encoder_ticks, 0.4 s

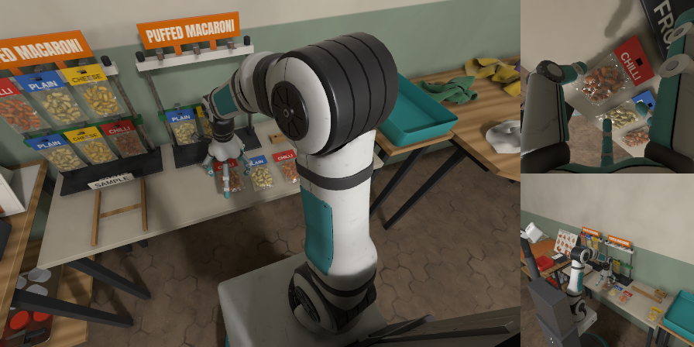R joints -12 15 115 0 51 102, 515 96 63, 0 0 -100, 1 -100 0, 102, tips 0 -59 147, 113 -37 129, 35 48 147, -34 48 146, -111 -36 131. Torso joints 461. Base. Camera 12 162 680, 57 -20 -79, -33 -94 0
1913,2214,3351,2046,2629,3204,102,0,-59,147,113,-37,129,35,48,147,-34,48,146,-111,-36,131,461,0,0,2048

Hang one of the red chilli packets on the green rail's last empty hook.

1915,2227,3353,2046,2613,3201,102,0,-60,146,113,-37,129,35,47,147,-35,48,146,-114,-37,128,461,0,0,2048
